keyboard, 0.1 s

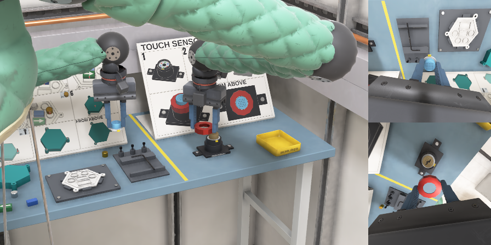R 53 696 1505, 0 100 0, 91 0 -41, 54. L -188 667 1467, 0 100 0, -99 0 -16, 27. Base. Camera 798, 0 41 91, 100 1 0

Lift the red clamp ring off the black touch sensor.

R> a8 f3 s12 e4 x9 L> x5
